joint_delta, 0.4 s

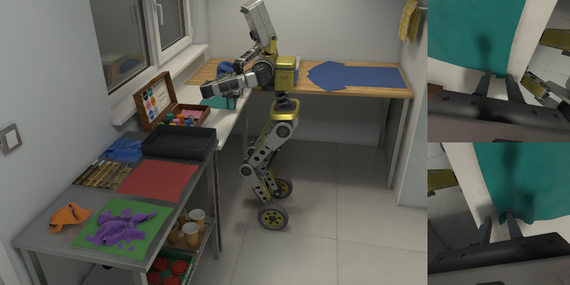R joints 76 74 -98 141 71 -80 -21, 268 -246 20, 0 0 -100, 100 0 0, 32. L joints 75 15 -95 121 73 -90 17, 269 -1 19, 1 1 -100, -100 0 -1, 33. Torso joints 357. Base. Camera -242 2148 959, 25 -84 -48, -96 -26 -5

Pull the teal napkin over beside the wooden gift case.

R503504504517504487511510 L503492505511507491517509 B500500500
